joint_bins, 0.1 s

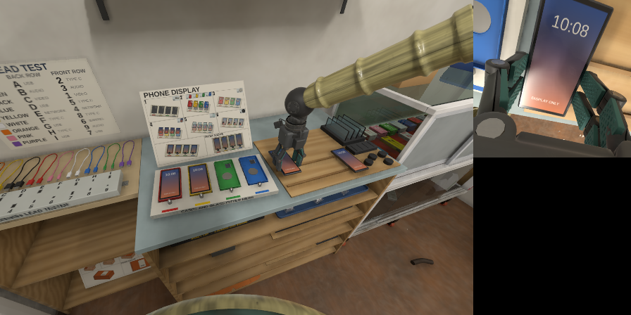R joints 142 29 30 115 -54 -53 32, 664 -184 924, 0 -1 -100, 29 -96 1, 70. Torso joints 534. Base. Camera 135 0 1391, 76 0 -65, 1 -100 0

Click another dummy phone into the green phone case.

126 120 133 128 131 131 138 141 128 128 128 128
